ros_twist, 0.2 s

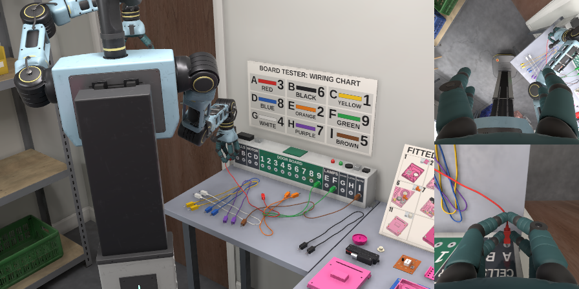R 490 -346 72, 0 0 -100, 73 68 -1, 0, tips 18 -3 131, 19 6 132, -19 11 131, -19 -10 131. L 411 -31 530, 0 0 -100, 0 -100 0, 112, tips 19 66 131, 19 -66 131, -19 -66 131, -19 66 131. Base. Camera -1314 -152 936, 91 -8 -40, -11 -99 -5

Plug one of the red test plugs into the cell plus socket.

right_twist: {linear: {x: 0.008, y: -0.005, z: -0.030}, angular: {x: 0.00, y: 0.00, z: 0.00}}
right_gripper: {position: 0.000}
right_thumb: {thumb_x: 0.000, thumb_y: 0.000, thumb_z: 0.000}
right_index: {index_x: 0.000, index_y: 0.000, index_z: 0.000}
right_middle: {middle_x: 0.000, middle_y: 0.000, middle_z: 0.000}
right_ring: {ring_x: 0.000, ring_y: 0.000, ring_z: 0.000}
left_twist: {linear: {x: 0.000, y: 0.000, z: 0.000}, angular: {x: 0.00, y: 0.00, z: 0.00}}
left_gripper: {position: 0.112}
left_thumb: {thumb_x: 0.000, thumb_y: 0.000, thumb_z: 0.000}
left_index: {index_x: 0.000, index_y: 0.000, index_z: 0.000}
left_middle: {middle_x: 0.000, middle_y: 0.000, middle_z: 0.000}
left_ring: {ring_x: 0.000, ring_y: 0.000, ring_z: 0.000}
cmd_vel: {linear: {x: 0.000, y: 0.000}, angular: {z: 0.00}}
